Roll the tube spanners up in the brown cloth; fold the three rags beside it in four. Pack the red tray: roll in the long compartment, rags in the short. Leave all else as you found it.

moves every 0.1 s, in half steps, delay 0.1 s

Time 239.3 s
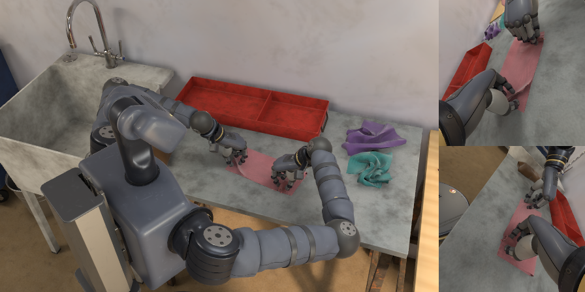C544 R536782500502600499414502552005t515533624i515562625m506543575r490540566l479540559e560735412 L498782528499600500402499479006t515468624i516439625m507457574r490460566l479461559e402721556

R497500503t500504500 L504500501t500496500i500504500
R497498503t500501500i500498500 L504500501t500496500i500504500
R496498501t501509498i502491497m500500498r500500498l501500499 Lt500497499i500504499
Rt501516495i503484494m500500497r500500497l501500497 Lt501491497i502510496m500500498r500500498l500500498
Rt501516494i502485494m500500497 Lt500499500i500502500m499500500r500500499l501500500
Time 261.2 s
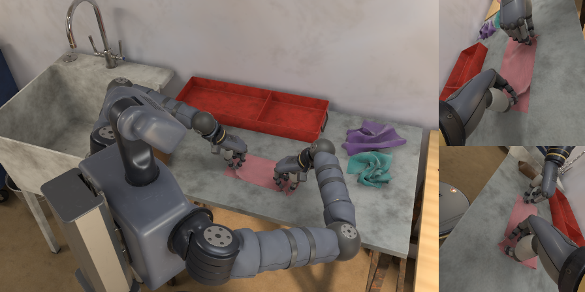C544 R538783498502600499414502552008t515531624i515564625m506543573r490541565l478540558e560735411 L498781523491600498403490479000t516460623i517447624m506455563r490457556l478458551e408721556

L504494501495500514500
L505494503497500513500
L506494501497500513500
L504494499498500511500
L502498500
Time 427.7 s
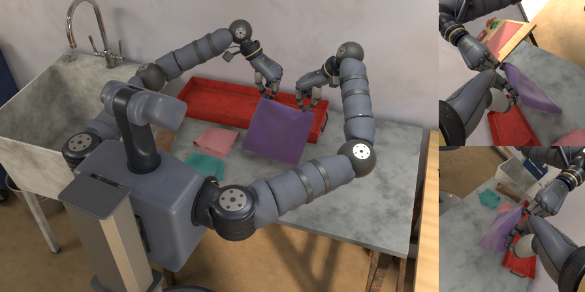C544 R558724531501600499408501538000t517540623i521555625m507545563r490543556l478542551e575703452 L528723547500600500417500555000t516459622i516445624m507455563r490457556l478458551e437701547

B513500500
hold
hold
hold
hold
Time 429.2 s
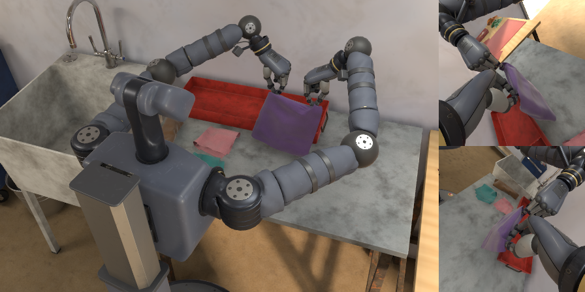C544 R564724534501600499408501538000t517540623i521555625m507545563r490543556l478542551e576703456 L535724549500600499417500555000t516459622i516445624m507455563r490457556l478458551e445700546

R536508495 L533508492e530490478
R532512496501502498500 L531512492e524484480
R529514493 L527514491e522486482
R524516490 L524516488e517492486
R518526488 L517524484e503498495
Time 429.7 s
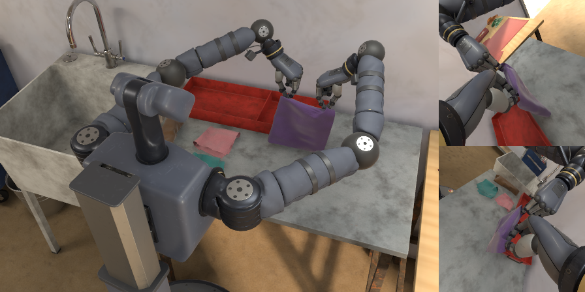C544 R572727532502600500408502539000t517540623i521555625m507545563r490543556l478542551e577703455 L542727547500600500417500555000t516459622i516445624m507455563r490457556l478458551e451697541

R511534485 L509534479e493504506
R504532481 L499534478e483510514
R497524478 L494526475
R490516476 L489516472
R487510472 L485510471
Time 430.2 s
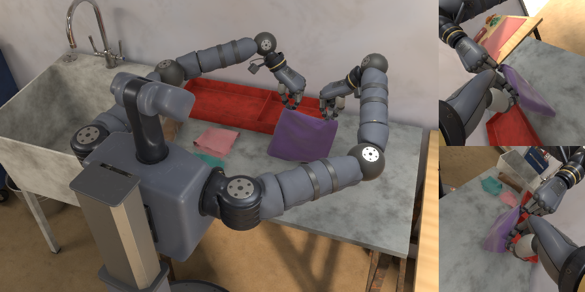C544 R573735527502600500408502539000t517540623i521555625m507545563r490543556l478542551e580708448 L543735540500600500417500555000t516459622i516445624m507455563r490457556l478458551e448699544

R484506469 L482506469
R484504467 L484504467
R483504465 L482504467
R483504463 L481502465
R481502465 L482500467
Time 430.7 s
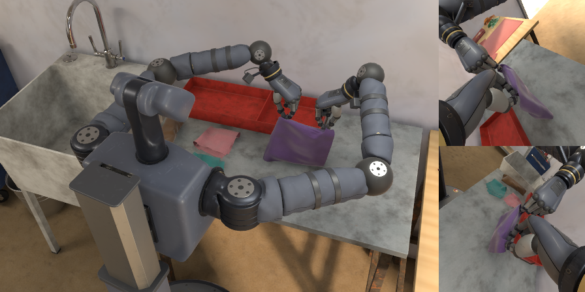C544 R569736517502600500408502539000t517540623i521555625m507545563r490543556l478542551e582711437 L538736531500600500417500555000t516459622i516445624m507455563r490457556l478458551e442699548

R483500471 L485500473t502487495
R490498484 L490500484
R499500494
Re502494500
hold
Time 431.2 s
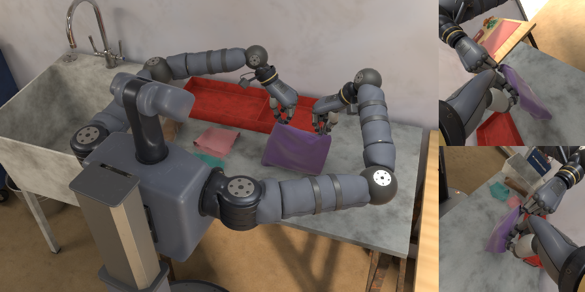C544 R567737513502600500408502539000t517540623i521555625m507545563r490543556l478542551e583711433 L536736527500600500417500555000t516459622i516445624m507455563r490457556l478458551e440699549

R500498500
hold
hold
hold
hold
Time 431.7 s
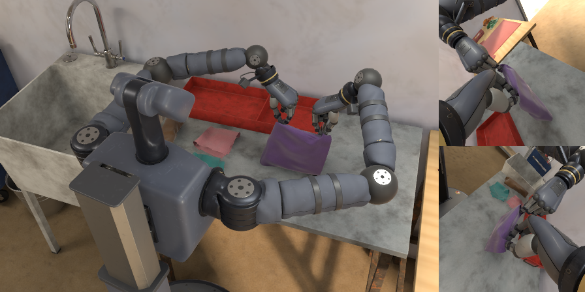C544 R567736513502600500408502539000t517540623i521555625m507545563r490543556l478542551e583710433 L536736527500600500417500555000t516459622i516445624m507455563r490457556l478458551e440699549

hold
hold
hold
hold
hold
hold
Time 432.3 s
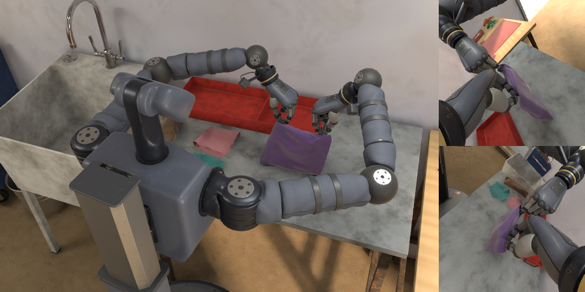C544 R567736513502600500408502539000t517540623i521555625m507545563r490543556l478542551e583710433 L536736527500600500417500555000t516459622i516445624m507455563r490457556l478458551e440699549

hold
hold
hold
R502502489 L502504489
R503506477 L501506479
R503510468500498502500 L501510471
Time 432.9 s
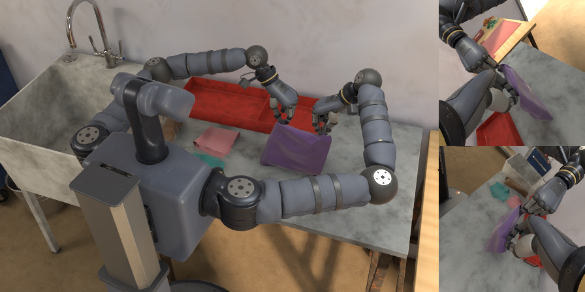C544 R567737513502600500408502539000t517540623i521555625m507545563r490543556l478542551e583710432 L537737526500600500417500555000t516459622i516445624m507455563r490457556l478458551e440699549

R503512468 L503512468
R501514469 L501516469
R499518471 L499518469
R497520472 L495520470
R497522472 L495522472
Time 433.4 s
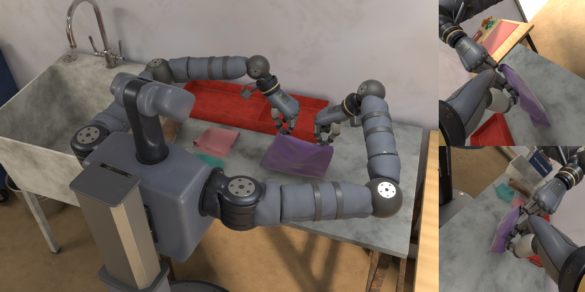C544 R567740504501600500408501538000t517540623i521555625m507545563r490543556l478542551e584712423 L537740518500600500417500555000t516459622i516445624m507455563r490457556l478458551e441701548

R496524476 L496524476
R495526479 L494526477
R496524483 L493524481
R497520486 L494520485e500498500
R498512492 L496512493e500496500
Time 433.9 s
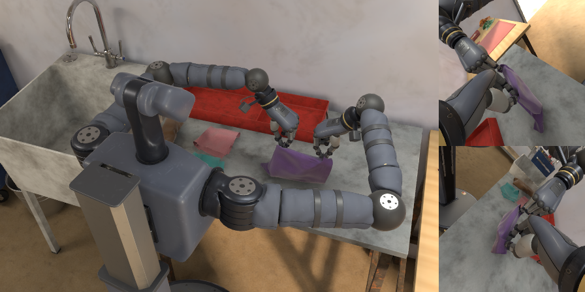C544 R566748498501600500408501538000t517540623i521555625m507545563r490543556l478542551e583714415 L535748511500600500417500555000t516459622i516445624m507455563r490457556l478458551e441703549

hold
hold
hold
hold
hold
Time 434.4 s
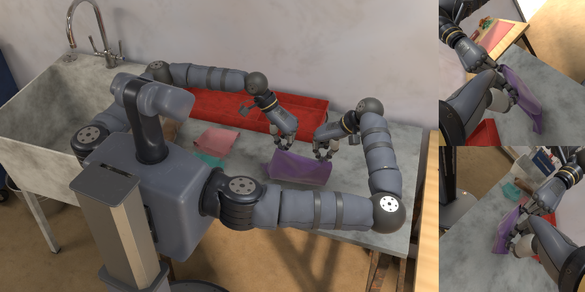C544 R566749497501600500408501538000t517540623i521555625m507545563r490543556l478542551e583714415 L535749510500600500417500555000t516459622i516445624m507455563r490457556l478458551e441703549

hold
hold
R501488506 L500490508502496500500
R503476512 L501480514502492500500
R502470516 L502474518500488500500
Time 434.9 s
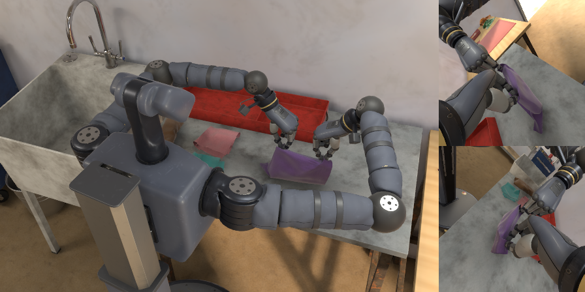C544 R566746498501600500408501538000t517540623i521555625m507545563r490543556l478542551e583714416 L536746512500600501415500553000t516459622i516445624m507455563r490457556l478458551e440701549

R503468520 L505474519500486500500
R503468522498502500500e503484528 L505472521500484500500
R506466523 L506472523500482500500
R507464527 L504472526500482500500
R507464529 L505474530500482500500
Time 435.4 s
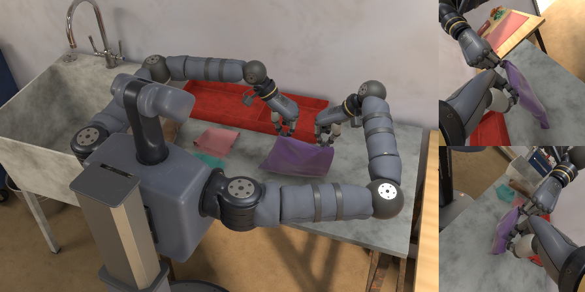C544 R567737505501600499408501539000t517540623i521554625m507545563r490543556l478542551e584711425 L537739518500600500408500539000t516459622i516445624m507455563r490457556l478458551e439696549

R506466532 L508476531500482500500
R506468532 L510476533502480500500
R508468533 L510476533502480500500e499476496
R508470533 L510478533500480500500e499474494
R508474533 L510480533500482500500
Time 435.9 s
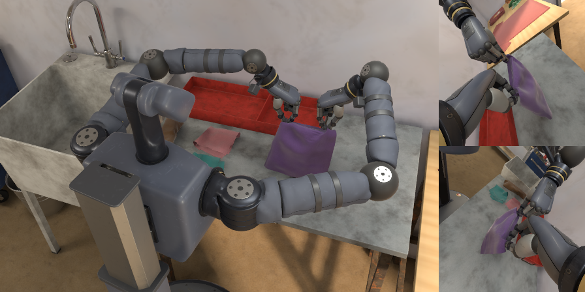C544 R569729513501600499408501539000t517540623i521554625m507545563r490543556l478542551e583708433 L540733526500600501403500523000t516459622i516445624m507455563r490457556l478458551e439692548

R510476535 L508482533500482500500
R510476535 L510484533500482500500
R508480531 L509486531500482500500
R507484527 L509488529502484500500
R508486523 L506490523502488500500
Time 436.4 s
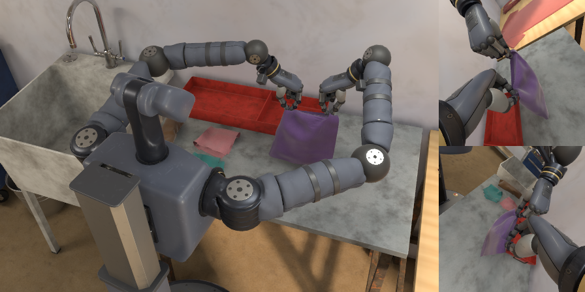C544 R572722522500600499408501539000t517540623i521554625m507545563r490543556l478542551e580703447 L543728536500600501400500504000t516459622i516445624m507455563r490457556l478458551e440687546

R503490514 L503494514500494500500
R501496504
hold
hold
R500500500
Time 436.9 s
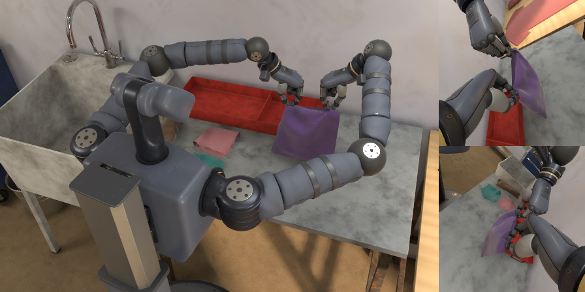C544 R573721524501600499408501539000t517540623i521554625m507545563r490543556l478542551e579703449 L543728537500600501400500502000t516459622i516445624m507455563r490457556l478458551e440687546

hold
hold
hold
hold
hold
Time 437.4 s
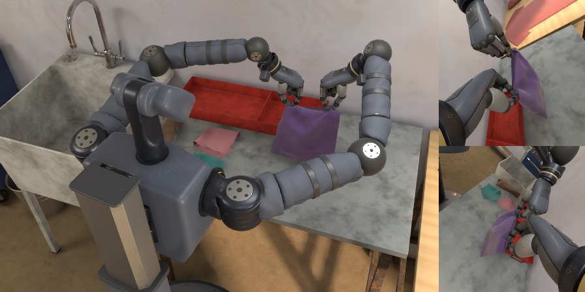C544 R573721524501600499408501539000t517540623i521554625m507545563r490543556l478542551e579703449 L543728537500600501400500502000t516459622i516445624m507455563r490457556l478458551e440687546

hold
hold
hold
hold
hold
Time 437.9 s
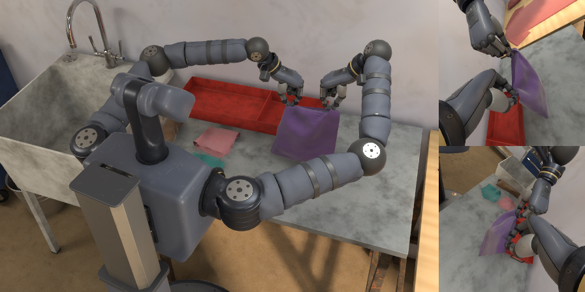C544 R573721524501600499408501539000t517540623i521554625m507545563r490543556l478542551e579703449 L543728537500600501400500502000t516459622i516445624m507455563r490457556l478458551e440687546

hold
hold
hold
hold
hold
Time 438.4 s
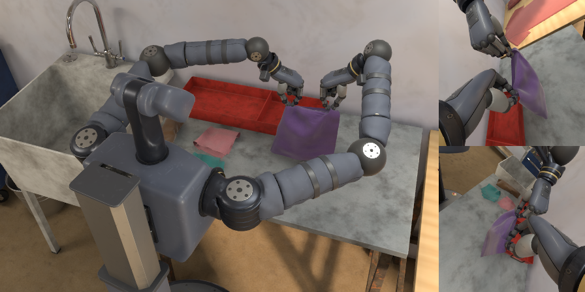C544 R573721524501600499408501539000t517540623i521554625m507545563r490543556l478542551e579703449 L543728537500600501400500502000t516459622i516445624m507455563r490457556l478458551e440687546

hold
hold
hold
hold
hold
hold
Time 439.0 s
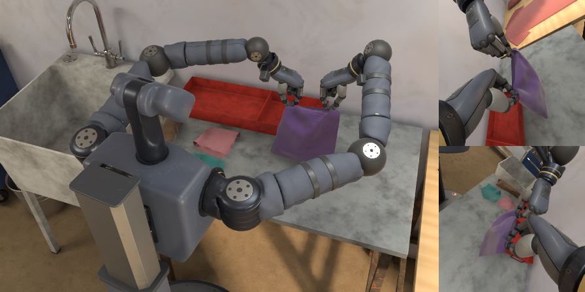C544 R573721524501600499408501539000t517540623i521554625m507545563r490543556l478542551e579703449 L543728537500600501400500502000t516459622i516445624m507455563r490457556l478458551e440687546

hold
hold
hold
hold
R505508497 L506506499
R511516493 L512514497500498500500
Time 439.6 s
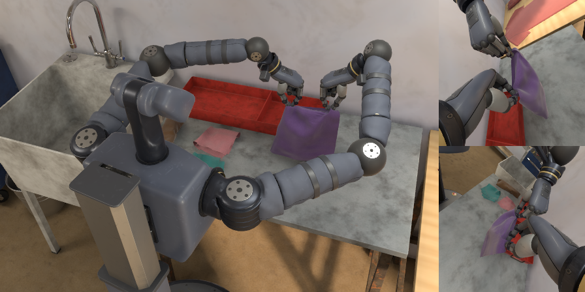C544 R573721524501600499408501539000t517540623i521554625m507545563r490543556l478542551e579703449 L543728537500600501400500502000t516459622i516445624m507455563r490457556l478458551e441687546

R514518490500498498500 L517518496
R518518489 L519518495
R518516488 L521516493500500500500
R519514485 L520514491
R522512482 L523512486
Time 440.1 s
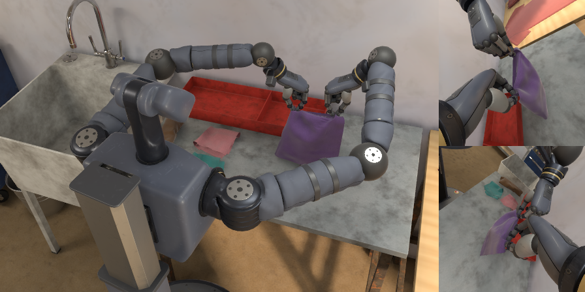C544 R577726521502600499408502538000t517540623i521554625m507545563r490543556l478542551e580705446 L548732536500600500400500501000t516459622i516445624m507455563r490457556l478458551e446690543

R524510480 L525510484
R525508477 L526508481e524498482
R525506475 L526506479
R523506476 L523504478
R521506474 L521504478
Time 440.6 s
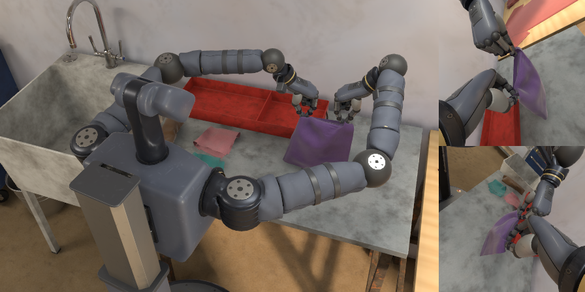C544 R584729515502600499408502538000t517540623i521554625m507545563r490543556l478542551e582707441 L556735531500600500400500501000t516459622i516445624m507455563r490457556l478458551e453691538

R516506473 L518504479
R514506474e504500472 L515504478
R510506473e506496472 L513502476
R508504473 L509502477
R506504476 L505502478
